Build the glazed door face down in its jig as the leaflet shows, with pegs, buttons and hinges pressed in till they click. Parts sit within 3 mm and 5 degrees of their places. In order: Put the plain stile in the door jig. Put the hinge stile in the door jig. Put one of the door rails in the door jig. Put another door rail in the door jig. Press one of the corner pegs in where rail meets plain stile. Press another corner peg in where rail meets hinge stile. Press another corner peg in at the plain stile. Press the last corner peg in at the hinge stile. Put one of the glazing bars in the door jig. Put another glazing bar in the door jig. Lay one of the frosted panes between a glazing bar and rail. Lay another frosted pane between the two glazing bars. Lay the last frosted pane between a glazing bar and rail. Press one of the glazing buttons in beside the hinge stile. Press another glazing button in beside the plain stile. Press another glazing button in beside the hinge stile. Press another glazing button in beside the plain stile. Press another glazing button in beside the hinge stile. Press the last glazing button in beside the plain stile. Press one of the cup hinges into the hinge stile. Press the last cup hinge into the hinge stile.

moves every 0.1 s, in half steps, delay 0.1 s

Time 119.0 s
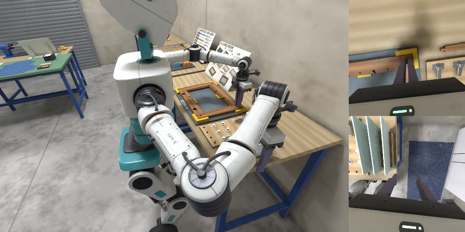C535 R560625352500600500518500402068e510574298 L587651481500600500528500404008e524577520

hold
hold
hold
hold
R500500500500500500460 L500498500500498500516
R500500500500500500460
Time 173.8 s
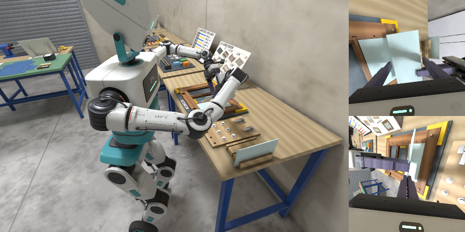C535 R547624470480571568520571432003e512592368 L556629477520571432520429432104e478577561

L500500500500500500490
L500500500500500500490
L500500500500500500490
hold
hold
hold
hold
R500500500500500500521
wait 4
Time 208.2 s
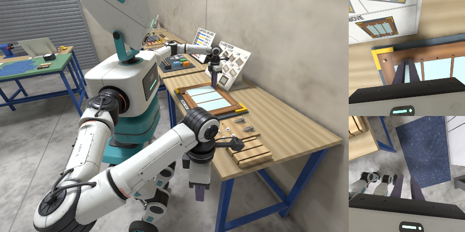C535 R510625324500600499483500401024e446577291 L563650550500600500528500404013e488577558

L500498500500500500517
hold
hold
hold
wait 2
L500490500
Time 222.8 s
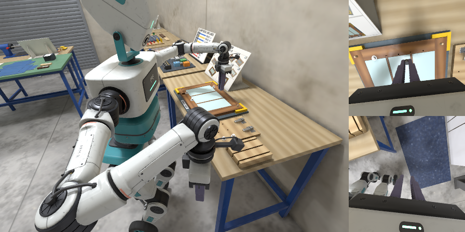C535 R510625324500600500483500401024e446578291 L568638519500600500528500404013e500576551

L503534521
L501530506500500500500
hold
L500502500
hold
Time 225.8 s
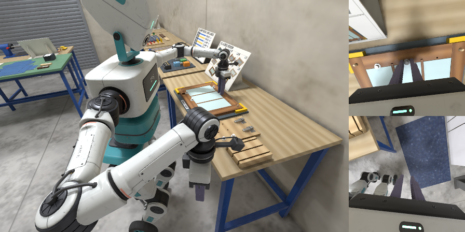C535 R510625324500600500483500401024e446578291 L570650524500600500528500404030e500579551

hold
hold
L500490500
L500472500
L499458489
L496454472
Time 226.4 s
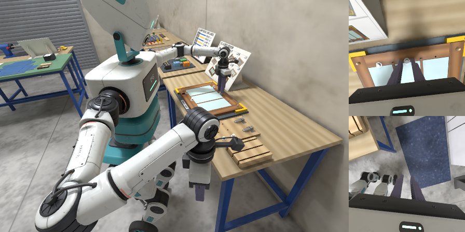C535 R510625324500600500483500401024e446578291 L570646524500600500528500404030e500578551

L490466444
L484486413
L481502390
L479506377e543500465
L478506373e548500458
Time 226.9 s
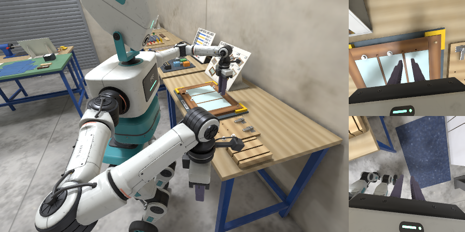C535 R510625324500600499483500401024e446578291 L566641502500600500528500404030e505578547

L477506371e549504453
L477506371e554510441
L480504372e555504434
L478506373e553506426
L478506373e551506418
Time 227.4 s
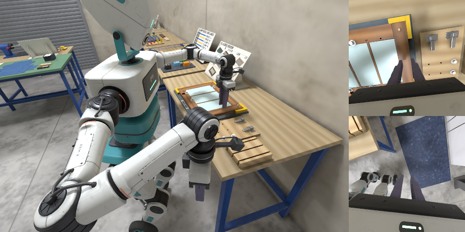C535 R510625324500600499483499401024e446577291 L560642467500600500528501404030e519578532

L477506371
L477506371
L478504373
L479504375
L482508387
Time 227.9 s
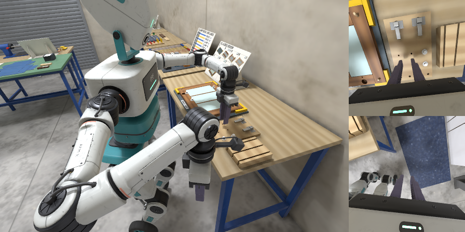C535 R510625324500600499483499401024e446577291 L554644432499600501528501404030e532580506

L485514410
L489528442
L495548471
L499548489
L500532500
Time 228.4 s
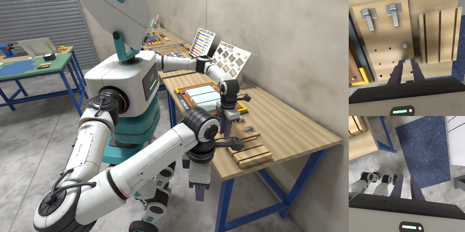C535 R510625324500600499483499401024e446577291 L551653414499600500528501404030e534585487

L501514502
L500506500
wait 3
L501498502500500500470
hold
L500500500
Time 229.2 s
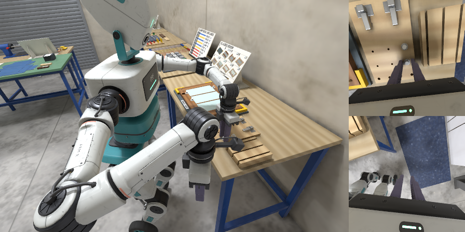C535 R510625324500600500483500401024e446577291 L551655414500600500528500404030e533586487

hold
hold
hold
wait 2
L500492500
L500476500
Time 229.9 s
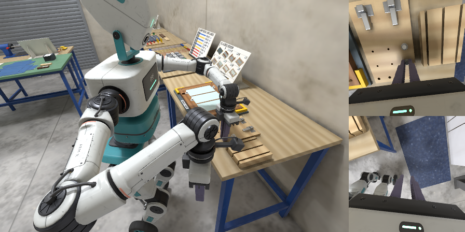C535 R510625324500600500483500401024e446577291 L551654414500600500528500404013e533585487

L498460508
L492452523
L482458546
L470472575
L463484595
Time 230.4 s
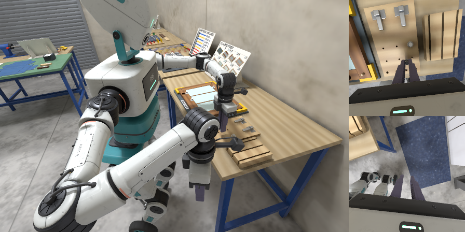C535 R510625324500600500483500401024e446577291 L547644424500600499528499404013e533581498

L458486607
L455488613
L455488613
L455488613
L455486613
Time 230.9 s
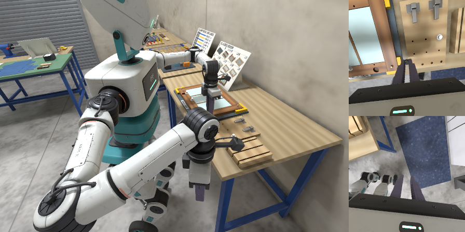C535 R510625324500600500483500401024e446577291 L536640454501600499528499404013e522580528

L456488611
L457488605
L465498590
L473514567
L484528541
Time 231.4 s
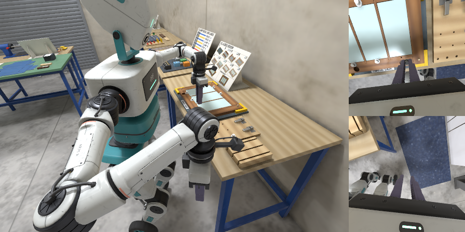C535 R510625324500600500483500401024e446577291 L526639480500600499528499404013e501578551

L494534519
L498528505
L500514500
hold
hold
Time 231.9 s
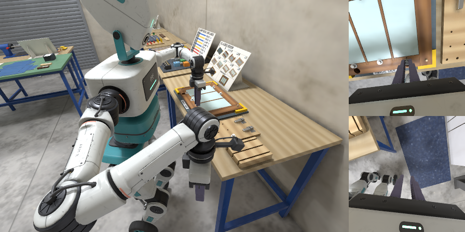C535 R510625324500600500483500401024e446577291 L525644482500600500528500404013e498579552

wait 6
L505512502
L511522503
L508520502
L504514500
L500512500e500496500
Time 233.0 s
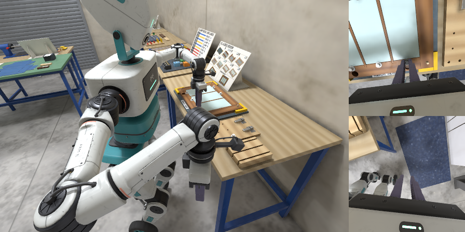C535 R510625324500600500483500401024e446577291 L526648482499600500528500404013e498580552

L500514500
L500516500
L500516500
L500512500
hold
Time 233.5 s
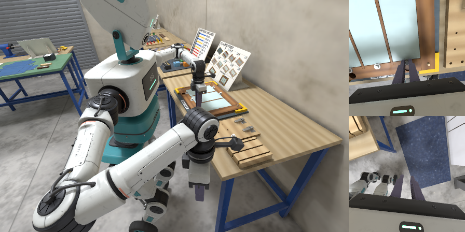C535 R510625324500600500483500401024e446577291 L527651482500600500528500404013e498580552

L500506500
L500500500
L500498500
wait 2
L500498500500500500517
hold
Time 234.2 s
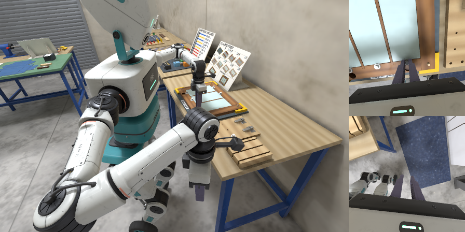C535 R510625324500600500483500401024e446577291 L527651482500600500528500404013e498580552

hold
hold
L500496500
L500482500
L501468497
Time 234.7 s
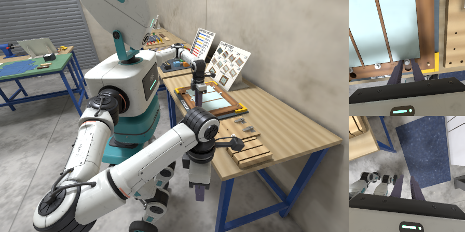C535 R510625324500600500483500401024e446577291 L527649482500600500528500404030e498580552

L507458487
L516458471
L532474446
L545494423
L556504406e585504417
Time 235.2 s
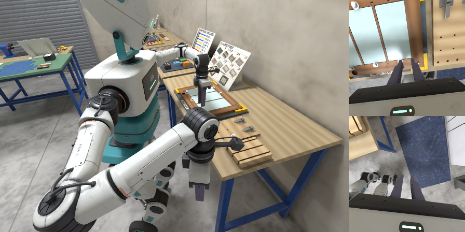C535 R510625324500600499483499401024e446577291 L533641471500600500528500404030e510579542

L561508398
L563508395
L562508393
L563506395
L563508395
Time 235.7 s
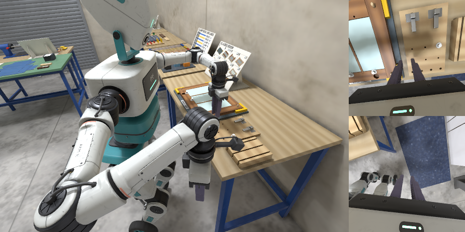C535 R510625324500600499483499401024e446577291 L550643443499600501528501404030e529580514

L562508396
L560508401
L548514421
L536524444
L521540472
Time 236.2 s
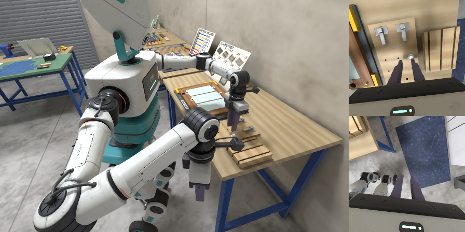C535 R510625324500600499483499401024e446577291 L563646419499600501528501404030e534581488

L510552490
L504542498
L500520500
L501508502
hold
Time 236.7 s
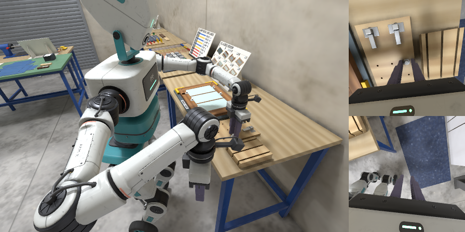C535 R510625324500600500483500401024e446577291 L564654418500600500528500404030e533585486

hold
hold
L500500500500500500470
hold
hold
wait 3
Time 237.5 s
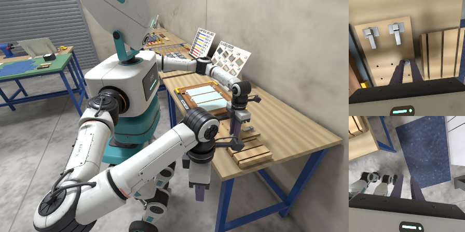C535 R510625324500600500483500401024e446577291 L565654418500600500528500404013e533585486

L498498501
L498482501
L502464504
L503454519
L507452542
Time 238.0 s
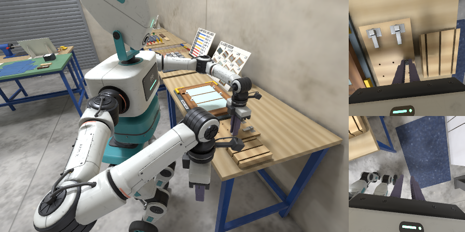C535 R510625324500600500483500401024e446577291 L565648420500600500528500404013e534582488

L512466576
L515480603
L517486618
L517488623
L516488626
